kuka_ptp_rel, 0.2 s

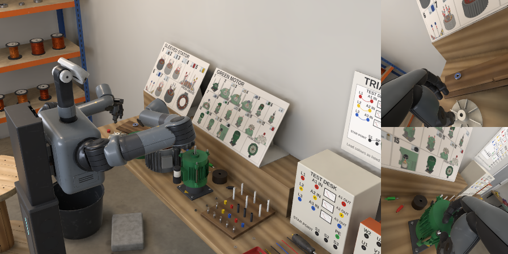R joints 98 49 -91 122 74 -100 138, 514 -58 199, -1 -1 -100, 69 -73 0, 7, tips 17 30 107, 25 63 108, 6 44 75, -13 40 67. L joints -15 55 13 124 27 -86 60, 452 506 119, 0 0 -100, -70 -72 1, 36, tips 17 -20 123, 26 -73 125, 6 -73 125, -13 -40 67. Torso joints 610. Base. Camera -402 -1595 1292, 46 74 -48, 85 -53 0

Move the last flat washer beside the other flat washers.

R: PTP_REL {A1 -0.78, A2 -0.49, A3 -0.72, A4 -0.15, A5 -1.07, A6 0.48, A7 0.53}
R: GRIP(7.2)
L: GRIP(36.4)
